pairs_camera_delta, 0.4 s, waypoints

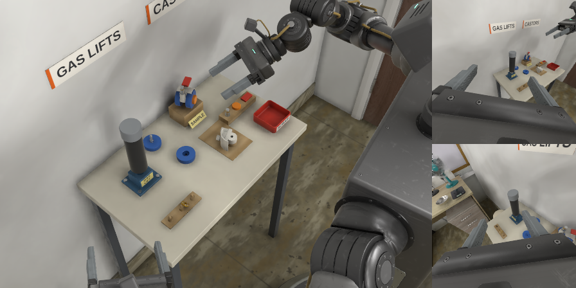R 11 -149 1173, -83 53 17, -34 -72 61, 76. L -165 197 885, -27 -61 75, 94 -1 33, 110. Camera 1179, -1 -63 -78

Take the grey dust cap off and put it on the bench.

R: position x=-159 y=+62 z=+26 rotation rx=+2.8 ry=+22.3 rz=+6.2 | L: position x=+0 y=+0 z=+0 rotation rx=+0.0 ry=+0.0 rz=+0.1
